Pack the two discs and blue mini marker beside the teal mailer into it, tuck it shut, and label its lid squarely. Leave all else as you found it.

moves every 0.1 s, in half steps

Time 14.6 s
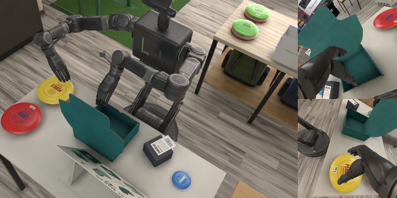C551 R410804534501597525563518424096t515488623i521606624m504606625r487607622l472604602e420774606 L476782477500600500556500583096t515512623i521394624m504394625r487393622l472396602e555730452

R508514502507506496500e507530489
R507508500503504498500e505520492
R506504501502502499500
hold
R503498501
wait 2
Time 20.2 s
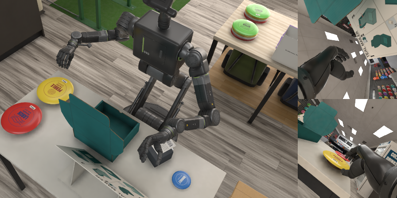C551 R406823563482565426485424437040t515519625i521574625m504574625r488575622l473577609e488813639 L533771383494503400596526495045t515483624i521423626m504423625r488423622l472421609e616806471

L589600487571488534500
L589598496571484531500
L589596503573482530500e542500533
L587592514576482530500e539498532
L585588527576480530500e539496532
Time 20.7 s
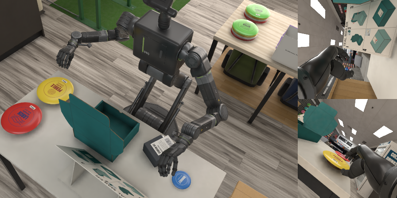C551 R407823563482565426485424437040t515519625i521574625m504574625r488575622l473577609e488813639 L555797383497560420585544529045t515483624i521423626m504423625r488423622l472421609e628806479

L579576540575480529500
L573568549575478529500
L568558552570478525500
L565558551561480518500
L564558545551482510500
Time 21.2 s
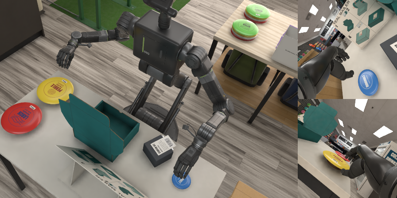C551 R407823563482565426485424437040t515519625i521574625m504574625r488575622l473577609e488813639 L573815396490594467568531567045t515483624i521423626m504423625r488423622l472421609e637804486

L561556537540484503500
L548542527528490499500
L532530518519494497500
L517514508511496498500
hold
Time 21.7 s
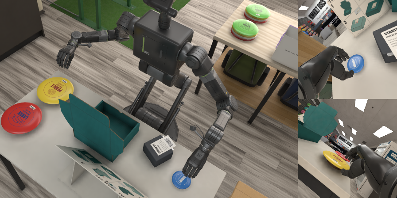C551 R407823563482565426485424437040t515519625i521574625m504574625r488575622l473577609e488813639 L584825404491599489562514577045t515483624i521423626m504423625r488423622l472421609e641803490

hold
L497500499
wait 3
R496502498 L496500498
R495502496
hold
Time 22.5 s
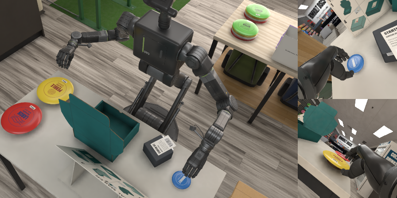C551 R406823563482565426485424437040t515519625i521574625m504574625r488575622l473577609e487813638 L584825404491599489561514578045t515483624i521423626m504423625r488423622l472421609e641803490

hold
hold
R499508494
R497520488
R494536480
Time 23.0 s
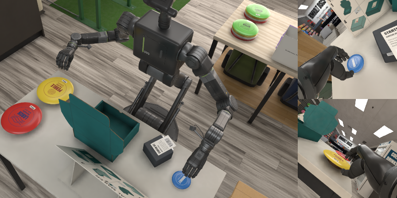C551 R406826561482565426485424437040t515519625i521574625m504574625r488575622l473577609e487814637 L584825404491599489561514578045t515483624i521423626m504423625r488423622l472421609e641803490

R492548472
R491546463
R490534457
R489518453
R489506448e479508482
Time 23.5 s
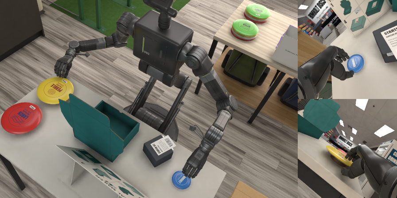C551 R404834551482564426485424437040t515519625i521574625m504574625r488575622l473577609e484819630 L584825404491599489561514578045t515483624i521423626m504423625r488423622l472421609e641803490

R489500448e476504484
R489496453
R491496463
R492496476 L499500498
R497498488
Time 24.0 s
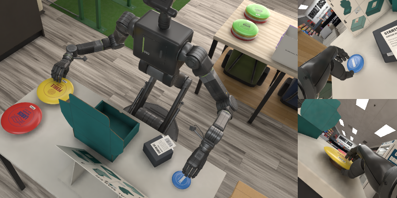C551 R401834543482565426485424437040t515519625i521574625m504574625r488575622l473577609e479820627 L584825404491599489561514578045t515483624i521423626m504423625r488423622l472421609e641803490

hold
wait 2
Rt500503500i500495500m500495500r500495500l500495500
Rt500502500
Ri500495500m500495500r500495500l500495500
Ri500494500m500495500r500495500l500495500
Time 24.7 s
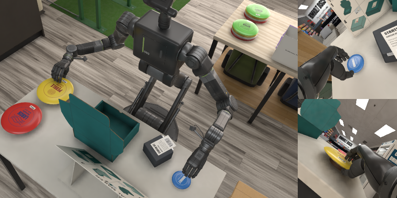C551 R401834542482565426485424437035t515520625i521569625m504570625r488570622l472572609e479820626 L584825404491599489561514578045t515483624i521423626m504423625r488423622l472421609e641803490

Ri500495500m500495500r500495500l500495500
Ri500494500m500495500r500495500l500495500
Ri500499500m500495500r500495500l500495500
Rt500508499i500497499m500499500r500494500l500495500
Rt501521495i500491497m500497498
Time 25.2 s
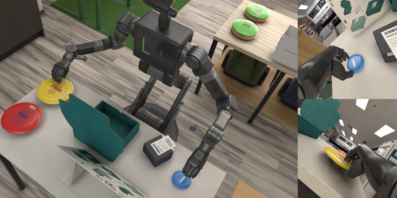C551 R401834542482564426485423437030t515520625i521564626m504565626r488562622l472564609e479820626 L584825404491599489561514578045t515483624i521423626m504423625r488423622l472421609e641803490

Rt503532491i499485495m500493497
R498496497500500500500t503532489i499483494m500490496r500494498
R497486495497500499500i499482494m500488496r501492497l500498500
R496468493494500499500t502528490i499481493m501488495
R497450492493500500500t501525492i499480493
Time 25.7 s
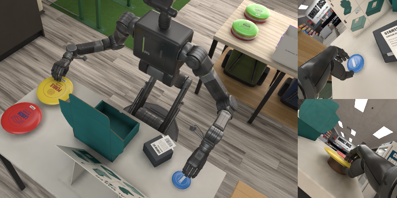C551 R401830542482561423486421440019t516530622i520563625m504564625r488560622l472560609e479820626 L584825404491599489561514578045t515483624i521423626m504423625r488423622l472421609e641803490

R496432490491500501500
R496420490489500502500t502522493i500480493m500490497r500494498l500498500e484490512
R496408490489498502500
R496402490491496501500t501515495i500481493m500492498r500495498l500497500
R495398489491496501500
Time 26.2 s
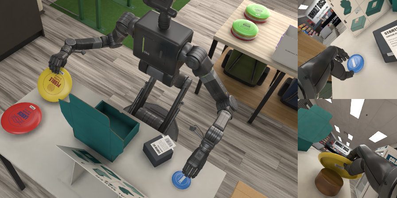C551 R401810539481554418488416447000t517542620i519556624m504556623r488555620l472558609e475818628 L584825404491599489561514578045t515483624i521423626m504423625r488423622l472421609e641803490

R496392486491496501500t500515495i500482493m500493498r501496499l500496500
R502396480491494501500e454472513
R508406471491490501500t500516494i502480492m501493498l501496500
R520424457493484500500i503478490m501492497r500499500
R531440440493476500500t499515494i503477490r499501501
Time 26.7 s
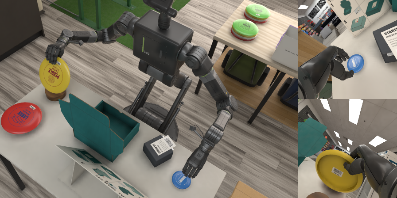C551 R402787533487548413493412453000t517542621i517556625m504553624r489552619l473553609e464812629 L584825404491599489561514578045t515483624i521423626m504423625r488423622l472421609e641803490

R542454424494470501500
R552466413494464501500i499479490m500492496r500499500e441492452
R559476409494464499500t497517492m500491495r501497499
R563478408494466499500
R570482411496470500500
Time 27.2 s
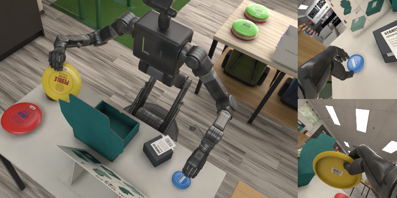C551 R416778512513544411506410456000t517541621i520554625m503553624r488553620l473552609e450811618 L584825403491599489561514578045t515483624i521423626m504423625r488423622l472421609e641803490

R574484415497474499500e468500442
R580488421497480499500t497516494r500497499e478502450
R586492427497486499500e488506455
R592496433497490499500e498510459
R596498435497492499500e499510461
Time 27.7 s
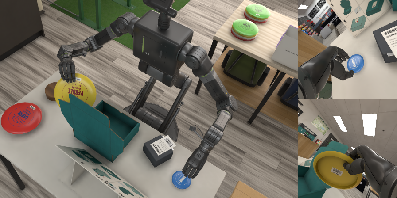C551 R436776492527543414513410459000t517541622i520554625m503553624r488552620l473552609e445811606 L584825403491599489561514578045t515483624i521423626m504423625r488423622l472421609e641803490

R596498435497494499500e498508459
R596500435497496499500e495506454
R597498437497496499500t496516493i499479489r500497498
R597500437499494498500
R595498438499494498500
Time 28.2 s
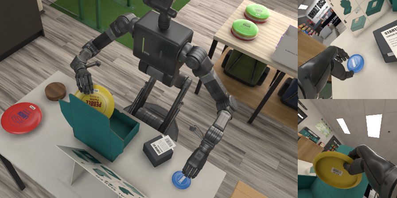C551 R460776475532542415515409461000t517540622i522553625m503552624r488552620l473552609e442812594 L584825403491599489561514578045t515483624i521423626m504423625r488423622l472421609e641803490

R594498436497496499500t495516493i498481490m501493496
R584498445497496499500
R562498459
R536496478
R515496490
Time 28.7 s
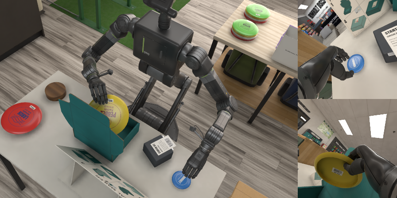C551 R477776463535542416516409461000t515540622i519553625m503552624r488551620l473552609e444813580 L584825403491599489561514578045t515483624i521423626m504423625r488423622l472421609e641803490

Ri500480490
hold
hold
Ri498482491r501496498
R499498503
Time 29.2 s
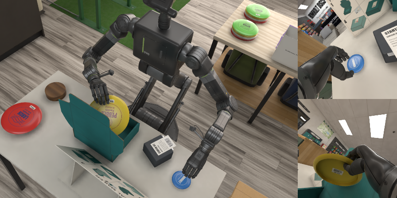C551 R478776462534541416516409462000t515539622i521552625m503552624r488552620l473552609e445814579 L584825403491599489561514578045t515483624i521423626m504423625r488423622l472421609e641803490

R499496506
Ri501481490
hold
hold
R498510501500502500500
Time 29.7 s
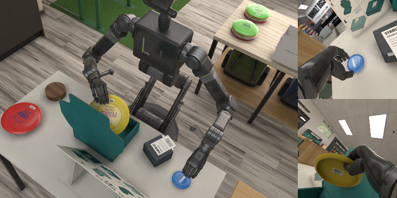C551 R478776463534541416515409462000t514539622i520552625m503552624r488551619l473552609e445814580 L584825403491599489561514578045t515483624i521423626m504423625r488423622l472421609e641803490

R499526498503506501500
R501548497508512502500
R501566494512518504500
R501574494512520504500
R501578494514520503500
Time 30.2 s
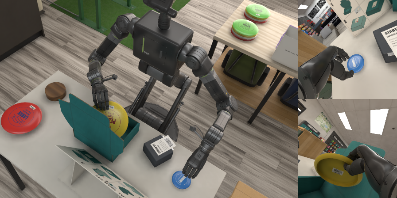C551 R478789462524548416513412454000t514538622i520552625m503552624r488551619l473552609e454821582 L584825403491599489561514578045t515483624i521423626m504423625r488423622l472421609e641803490

R501578494514520503500i500482491m501494497r501496497
R501576494515520505500
R500562500512514504500
R498550508509508504500
R494530520503502501500
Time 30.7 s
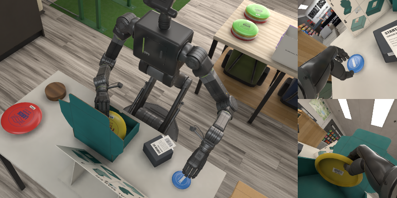C551 R478806461512558419508418443000t514538622i519552625m503552624r489551619l473552609e469828585 L584825403491599489561514578045t515483624i521423626m504423625r488423622l472421609e641803490

R492512529496500500500
R493502530494500499500
R495498522494500499500
R497498511
Rt499517493i500481490m501495497r500497498
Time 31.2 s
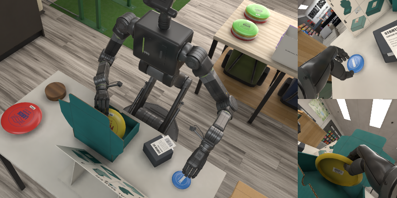C551 R477808467512555417508417445000t514538622i519552625m503552624r489551618l473552609e466827592 L584825403491599489561514578045t515483624i521423626m504423625r488423622l472421609e641803490

R498498501
hold
Rt498518493i498483491r500497498
R498502504503500501500t499509497i499491496m500497498r500498499
R497508507511500503500t500501500i499500500m500499500r500499500
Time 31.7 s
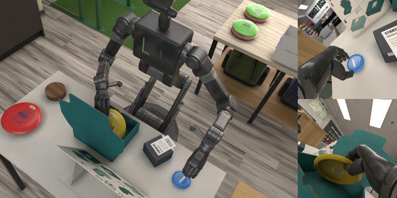C551 R477808467512556418508417445000t515538623i523552625m504552624r488552618l473552609e466827592 L584825403491599489561514578045t515483624i521423626m504423625r488423622l472421609e641803490

R496514509518500503500t500499500i499501500m500501500r500501500l500501500e524508497
R496516512523500502500t500499500i499502500m500502500r500502500l500502500
R496520512524500504500t500499500i500502500m500502500r500503500l500503500
R496520509524500504500t500499500i500502500m500503500r500503500l500504500
R496522509525500503500t500491500i500512500m500512500r500510502l500508500
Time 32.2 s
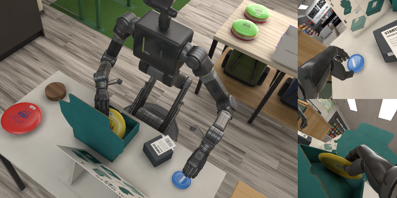C551 R477813470510570429510428431008t515533623i521556625m504555624r488555619l473555609e470828591 L584825403491599489561514578045t515483624i521423626m504423625r488423622l472421609e641803490

R495522508527500505500t500483500i500517499m500519500r500514502l500515500
R495524508528500506500t500476500i499521500m500520501r500518502l500521500
R497524507527500505500t500472499i500519500m500516501r500519501l499520501
R498524508527500505500t500472498i500517501m500516501r499521501l500518500
R498526508527500505500t501479497i500510500
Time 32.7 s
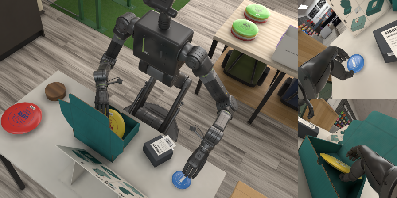C551 R476820472508584446512446417071t515498623i521585625m504583625r488582622l472584610e469828587 L584825403491599489561514578045t515483624i521423626m504423625r488423622l472421609e641803490

R497526507527500505500l501504499
R497528507524500504500t501497500l500504499
R496528505521500503500t500506502
R498528504521500503500t499514503
R498526504521500503500t499515502
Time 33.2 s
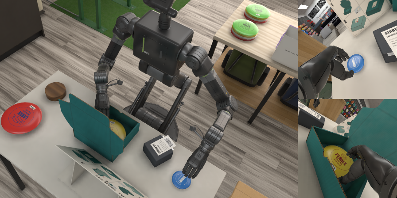C551 R476827474505593464513464408081t516494623i521589625m504589626r487590622l472591608e467827582 L584825403491599489561514578045t515483624i521423626m504423625r488423622l472421609e641803490

R498524504518500503500
R498524504514500503500
R498520504511500503500
R498520504511500503500
R498518504510500501500
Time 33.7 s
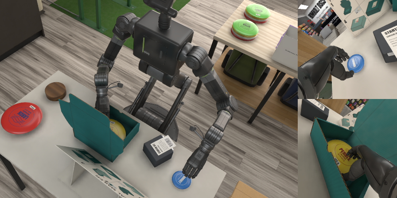C551 R476833476503597476514476404071t515503624i521589625m504589626r487590622l472592608e466826579 L584825403491599489561514578045t515483624i521423626m504423625r488423622l472421609e641803490

R499518506510500501500
R497516511510500501500
R497512514508500502500
R495504515
R497498511
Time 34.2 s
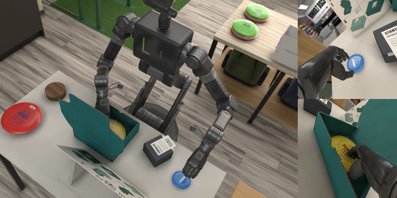C551 R475837478502599483514483402071t515503624i521589625m504589626r487590622l472592608e465826580 L584825403491599489561514578045t515483624i521423626m504423625r488423622l472421609e641803490

hold
hold
hold
R498484501t500507500i500493500m500494499r500495500l500493501
R497464499497500499500t500513500i500488500m500489499r500489500l500487501
R498434497t500513500i500487500m500488500r500488500l500488500e494494468
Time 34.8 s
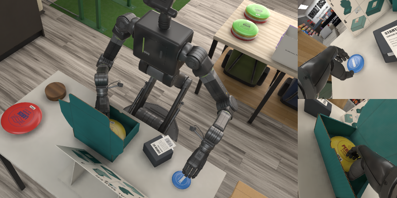C551 R475834479502598483514483403058t515510624i521582625m504583625r487584622l472583610e464826579 L584825403491599489561514578045t515483624i521423626m504423625r488423622l472421609e641803490

R499414494497502499500t500504500i500498500m500499500r500493500l500496500
R499402494497504499500t500513499i500494500m500498500r500495500l500498500
R495408496496506500500t499502500i500497500m500496500
R485424502495512503500t500501500i500497500m500495500
R473446510494520506500t500505500i500496500m500498500
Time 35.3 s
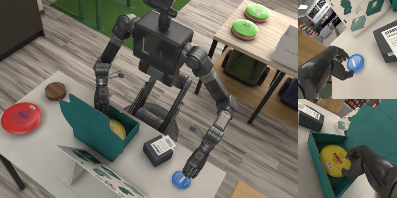C551 R474813478500598479510479403040t515520624i521574625m504575625r487575622l472577609e461822568 L584825403491599489561514578045t515483624i521423626m504423625r488423622l472421609e641803490

R461466517496528509500t500499500i500501500m500499500
R454480522496534512500i500501500
R449488525496538512500
R448494526495540515500
R447494524495540515500
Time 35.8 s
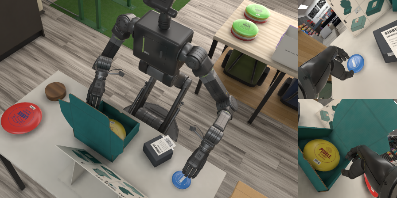C551 R463807483485596478484475404040t515519624i521574625m504574625r487575622l472577609e460822570 L584825403491599489561514578045t515483624i521423626m504423625r488423622l472421609e641803490

R449492525495538515500
R448492523497538514500
R448494523497540514500
R448494523495540515500
R447494524495540515500
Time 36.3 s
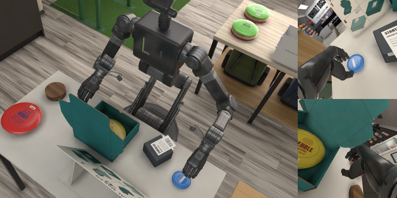C551 R450806489466593483456468416040t515519624i521574625m504574625r487575622l472577609e461823572 L584825403491599489561514578045t515483624i521423626m504423625r488423622l472421609e641803490

R446496522494538513500
R442500520492536514500
R433506518488532515500
R424514515484526512500
R413528508477518512500
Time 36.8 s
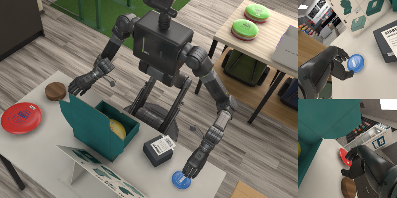C551 R434806494452587487439456434040t515519624i521574625m504574625r487575622l472577609e461824578 L584825403491599489561514578045t515483624i521423626m504423625r488423622l472421609e641803490

R401540503471512514500
R393550499465508515500e489496587
R392552497464504513500
R391552495464504513500
R395550495465504515500
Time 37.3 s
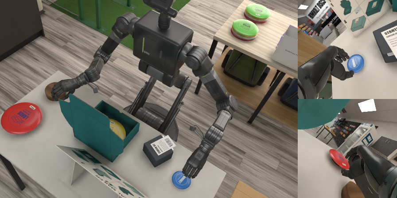C551 R408817494441574469441434454040t515519624i521574625m504574625r487575622l472577609e460823595 L584825403491599489561514578045t515483624i521423626m504423625r488423622l472421609e641803490

R415542497470502512500
R442530498479500508500
R471514499
hold
R497500499
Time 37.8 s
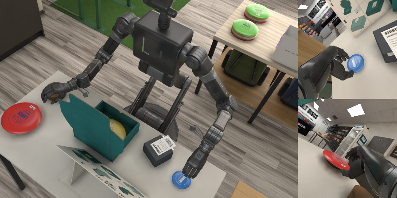C551 R396823494436565459446424465040t515519624i521574625m504574625r487575622l472577609e462824597 L584825403491599489561514578045t515483624i521423626m504423625r488423622l472421609e641803490

hold
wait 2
R494508499 L498510501503500498500
R490520495 L497526499505500497500
R482538490 L497546499507500493500
R474550485e504504481 L497558499509500492500
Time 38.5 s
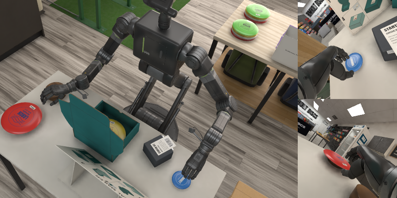C551 R394827493436565459446424465040t515519624i521574625m504574625r487575622l472577609e463825595 L584830403493599492562510578045t515483624i521423626m504423625r488423622l472421609e641803490

R469550481e500502474 L496550500507500493500
R465538477e494500468 L497536499505500497500
R458522474e488496463 L498520501
R453508470e480492461 L500512500
R453500470e477488460
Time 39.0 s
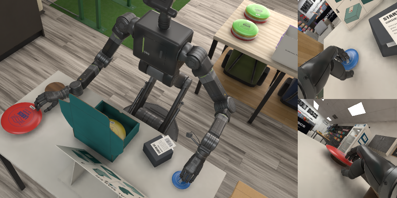C551 R384835487436565459446424465040t515519624i521574625m504574625r487575622l472577609e461824587 L584838403496600496562506578045t515483624i521423626m504423625r488423622l472421609e639805490

R459498472e478488464 L499506503
R470496479
R480496487
R489496493
hold
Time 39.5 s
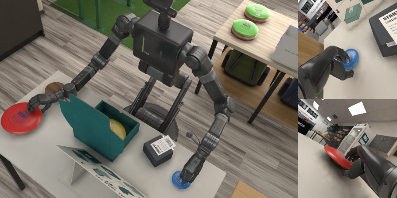C551 R377835482436565459446424465040t515519624i521574625m504574625r487575622l472577609e457822581 L584838403496600495562506578045t515483624i521423625m504423625r488423622l472421609e639805490

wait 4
R502500499
Li500499500m500499501
hold
hold
Rt500502500i500497500m500498500r500497500l500498500 L504504510
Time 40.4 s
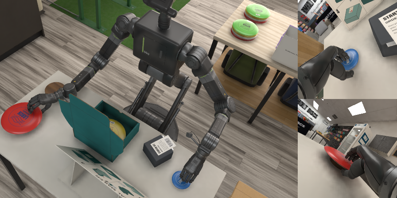C551 R378834482436565459446424465040t515519624i521574625m504574625r487575622l472577609e457822581 L584838403496600495562506578045t515483624i521423625m504423625r488423622l472421609e639805490

Rt500504500i500495500m500495500r500494500l500496500 L509504518
Rl500496500 L519504533
R498500501t500504500i500495500m500496500r500494500l500495500 L527504547m500502500
Rt500503500i500495500m500496500r500494500l500495500 L532504555i500501500
Rt500500501i501500500m501500500r500494500l500495500 L535504556m500503500
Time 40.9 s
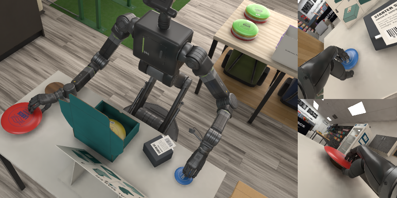C551 R378835482436565459446424465031t515523624i521568626m504569625r487566622l472570609e457822581 L589838411496600495562507578046t515483624i521423625m504421626r488423622l472421609e644805498

Rt501510498i500495499m500498499r500498500l500495500 L533504557m500503500
Rt502523494i499489497m500495498r501497499 L533504557m500503500
Rt503532489i499484495m500492498r501496498 L533504557m500503500
R499502498499500498500t503528490m500491497r501494498 L532504555
Rt502527490i499482494m500488496r500493498l500498500 L532504555
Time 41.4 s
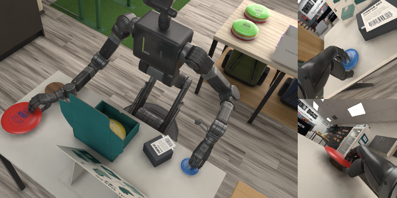C551 R378834482435564459447423465024t516529623i521567625m504569625r488566622l472566609e458823581 L597838424496600495562507578045t515483624i521424625m504423625r488423622l472421609e649804512

R497504499t502525491i499481494m501487496 L532504555e506500562
R496496500502500499500 L532504555
R494482499498500501500t501524491 L529504550i500499500
R493460497496502505500 L523504540
R491438494494502506500t501524492i500481494m500488496r501494498l500499500 L516502530500500500500
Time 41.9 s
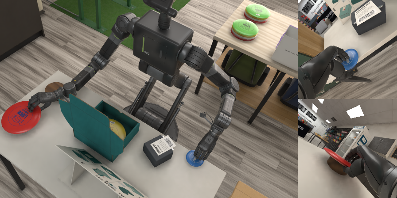C551 R377829482433561457449420467017t515533622i520565625m505565625r487563621l472564609e458822581 L605838436496600495562507578045t515483624i521423625m504423625r488423622l472421609e651804527

R491422494494502509500 L509502518493500507500
R491414494494502509500i500482494m500491497r501495498l500497500e473484498 L506500510481500514500
R491404494495504508500i499482493m500491497r500496499l501496500 L504500507475500520500
R489394493495504508500t501512496i499483494 L504502507471500521500i500501500m500499500
R490392492494504506500t501513495m500493497r500497499l500497500 L503506505471500521500
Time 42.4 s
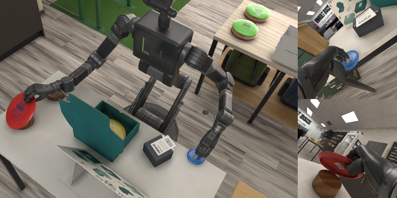C551 R375807480427553456455415472000t515543620i521557624m504557623r488557620l473560609e452819579 L606838438483596480560526576044t515483624i521423625m504425625r488423622l472421609e646807539

R494394494494504506500i499485494m500493498r500497499e467474485 L502508503472500523500
R506402501495500508500t502514495i499484494l500497500e467476500 L503508501472500523500m500499500
R522416512495492508500t501513495i499483493m500493497 L503508501471500521500
R546436528496484505500r501497499 L501508502471500521500
R565454540498476504500 L501508502471500521500
